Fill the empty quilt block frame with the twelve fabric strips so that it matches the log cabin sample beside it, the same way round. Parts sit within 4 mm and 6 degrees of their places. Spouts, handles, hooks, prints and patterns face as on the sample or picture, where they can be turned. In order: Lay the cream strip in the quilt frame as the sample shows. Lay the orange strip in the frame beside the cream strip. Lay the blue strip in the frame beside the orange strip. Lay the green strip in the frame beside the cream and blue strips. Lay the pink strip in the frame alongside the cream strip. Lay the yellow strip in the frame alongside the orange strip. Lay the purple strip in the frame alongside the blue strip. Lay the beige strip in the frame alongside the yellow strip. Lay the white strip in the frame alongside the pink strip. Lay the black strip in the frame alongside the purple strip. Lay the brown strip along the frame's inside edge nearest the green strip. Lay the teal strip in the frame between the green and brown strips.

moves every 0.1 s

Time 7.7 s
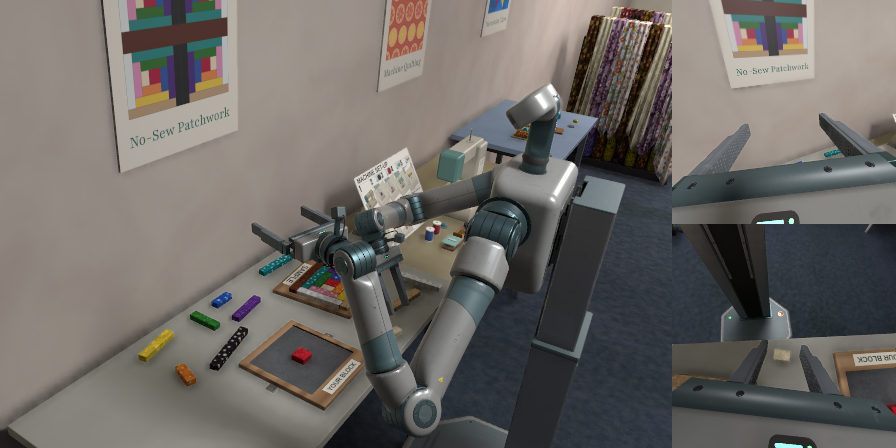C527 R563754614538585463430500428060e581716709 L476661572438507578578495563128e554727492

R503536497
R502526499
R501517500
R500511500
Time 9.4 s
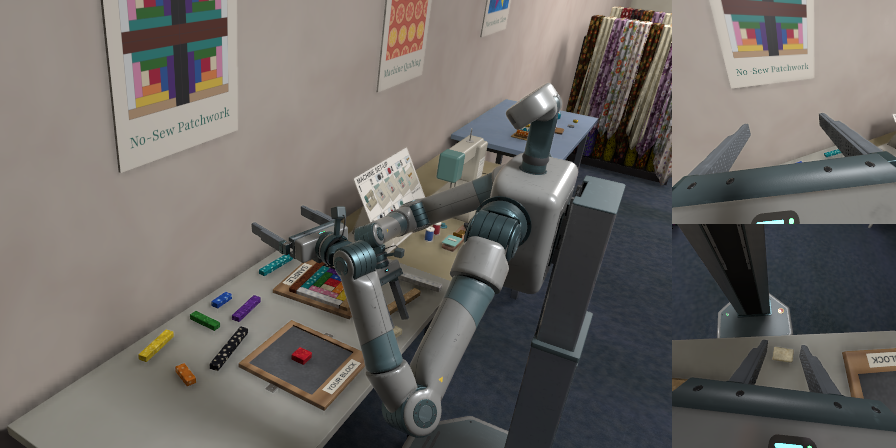C527 R563763614537585463430500428060e584721708 L476661572438507578578495563128e554728492

R502511500
R502516500
R502516500
R501512500
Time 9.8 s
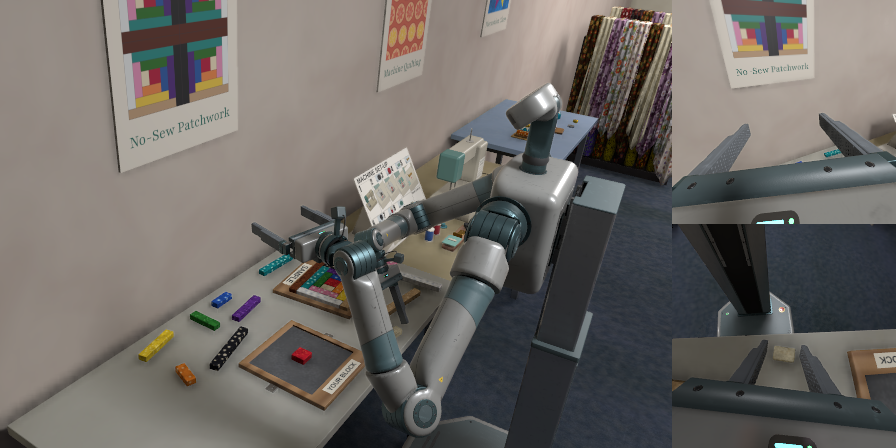C527 R564768614538585464430500428060e585722708 L476661572438507578578495563128e554728492

R501508500
hold
hold
hold
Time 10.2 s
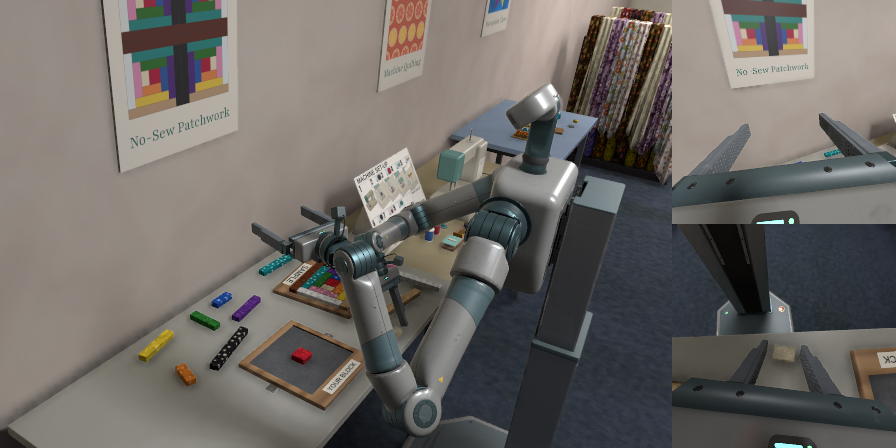C527 R563770614537585464430500428060e586723707 L476661572438507578578495563128e554728492

R501499500500500500478
hold
hold
R502499501500500500495
hold
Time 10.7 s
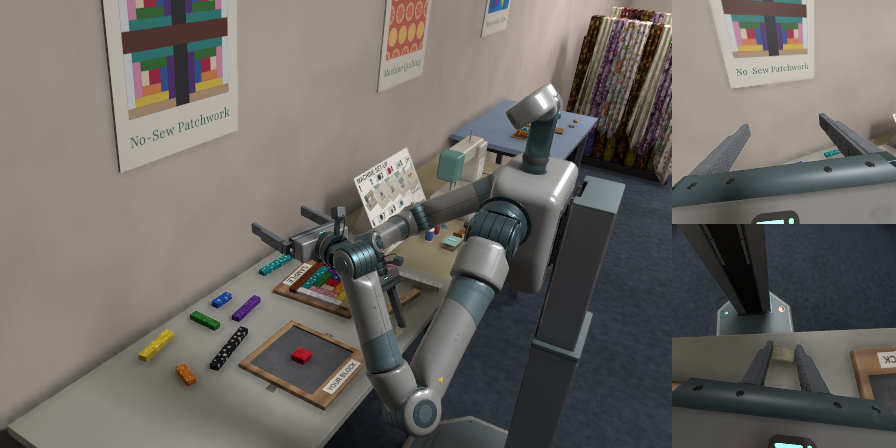C527 R563770614538585464430500428041e586723707 L476661572438507578578495563128e554728492

hold
R501500500
hold
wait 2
R501491500
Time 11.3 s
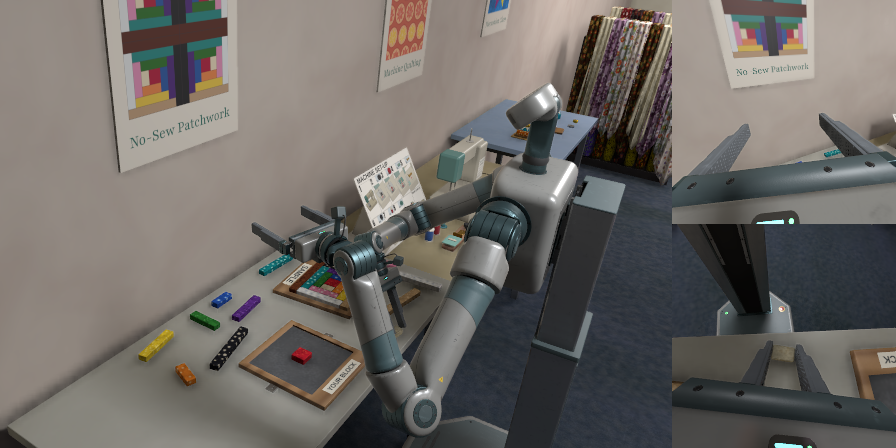C527 R563770614538585464430500428041e586723707 L476661572438507578578495563128e554728492

R500482500
R493473496500504500500
R483469492500508500500
R473471488500515500500
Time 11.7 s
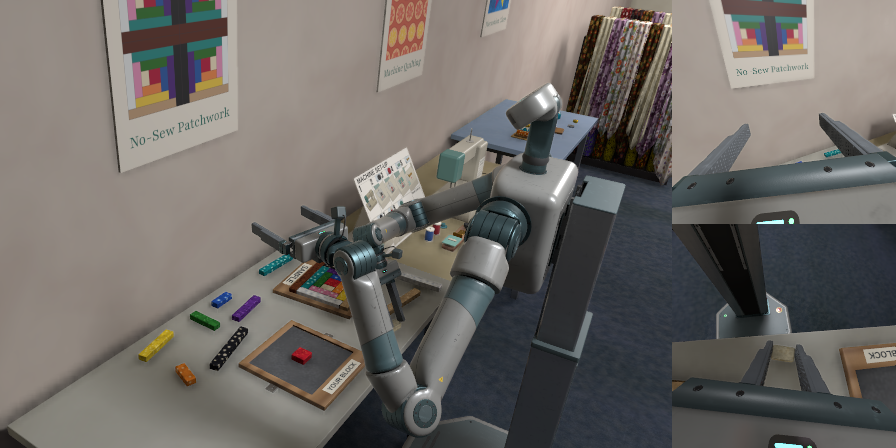C527 R560762612536585462427501432041e584720707 L476661572438507578578495563128e554728492

R466476485500520500500
R462481484500524500500
R461485484500526501500e494500490
R461488484500526501500
